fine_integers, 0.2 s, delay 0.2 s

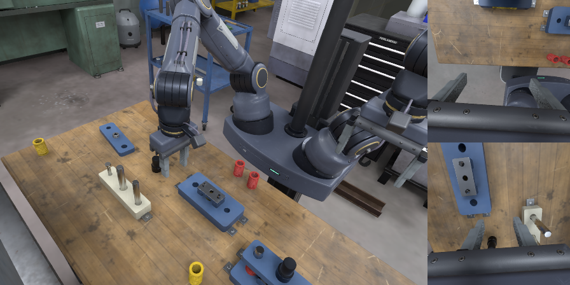R 506 -67 136, 1 1 -100, 100 3 1, 50. L 293 288 290, 0 0 -100, 0 -100 0, 110. Base. Camera 806 317 636, -58 -50 -64, -71 70 9
50631,-6718,13584,-21831,-22574,-145,4983,29340,28838,29046,31412,3,-30,11000,0,0,0

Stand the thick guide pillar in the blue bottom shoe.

56890,-13563,16452,-22020,-22475,-67,4983,29339,28827,29041,31411,2,-47,11000,0,1,0
